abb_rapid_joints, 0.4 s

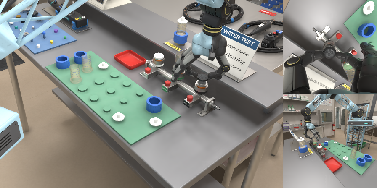R joints 45 55 25 77 -24 54 -122, 752 -403 973, 0 2 -100, -30 95 2, 32, tips 0 -29 158, 30 100 173, 0 26 160, -30 100 174. Torso joints 597. Camera -231 -595 1626, 73 32 -60, 42 -91 4
MoveAbsJ [45.3,54.7,25.1,77.4,-24.4,53.8,-122.4], vmax, fine, tool0;
g_MoveTo 32.4;
Set_thumb [0.0,-29.4,158.2];
Set_index [30.3,100.3,173.2];
Set_middle [0.0,26.3,160.2];
Set_ring [-30.3,100.3,174.0];
Set_torso [596.6];

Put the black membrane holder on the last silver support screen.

MoveAbsJ [45.1,55.2,24.7,77.4,-24.6,53.1,-121.9], vmax, fine, tool0;
g_MoveTo 17.4;
Set_thumb [0.0,-26.3,157.3];
Set_index [30.3,100.4,173.1];
Set_middle [0.0,20.7,158.4];
Set_ring [-30.3,100.2,174.0];
